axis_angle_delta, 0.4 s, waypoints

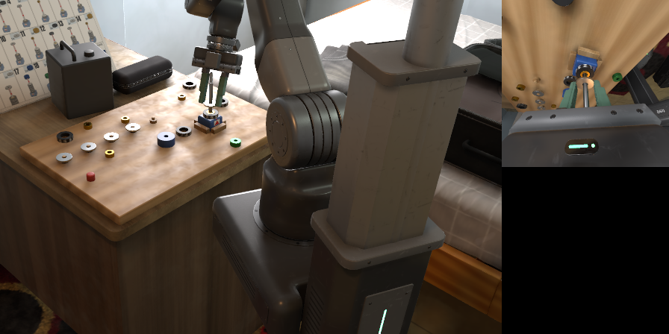R 562 -9 98, -33 28 -90, -66 -75 1, 31. Base. Camera -689 450 797, 75 -35 -55, -38 -92 6

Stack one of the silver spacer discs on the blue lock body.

position: -0.1 0.0 -1.9; rotation: -0.17 -0.98 -0.09 0.2; gripper: 0.0
base: 0.0 0.0 0.0
